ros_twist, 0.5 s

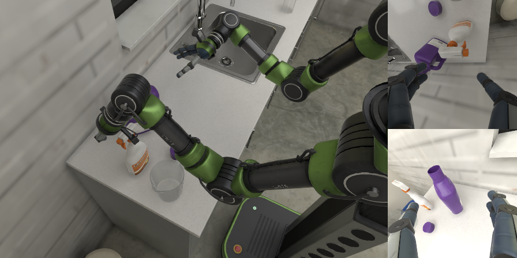R 665 -141 1203, 66 56 -50, 53 -82 -22, 126, tips 0 -75 146, 12 74 147, -12 74 147. L 667 227 1252, 34 -35 -87, 34 91 -23, 95, tips 0 56 145, 12 -56 147, -12 -55 147. Camera 253 552 1952, 25 -50 -83, -88 -47 2

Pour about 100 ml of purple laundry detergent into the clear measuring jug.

right_twist: {linear: {x: 0.003, y: 0.003, z: 0.008}, angular: {x: 0.02, y: -0.05, z: 0.02}}
right_gripper: {position: 0.126}
right_thumb: {thumb_x: 0.000, thumb_y: 0.000, thumb_z: 0.000}
right_index: {index_x: 0.000, index_y: 0.000, index_z: 0.000}
right_middle: {middle_x: 0.000, middle_y: 0.000, middle_z: 0.000}
left_twist: {linear: {x: -0.009, y: -0.017, z: 0.002}, angular: {x: 0.05, y: 0.02, z: -0.10}}
left_gripper: {position: 0.095}
left_thumb: {thumb_x: 0.000, thumb_y: 0.000, thumb_z: 0.000}
left_index: {index_x: 0.000, index_y: 0.000, index_z: 0.000}
left_middle: {middle_x: 0.000, middle_y: 0.000, middle_z: 0.000}
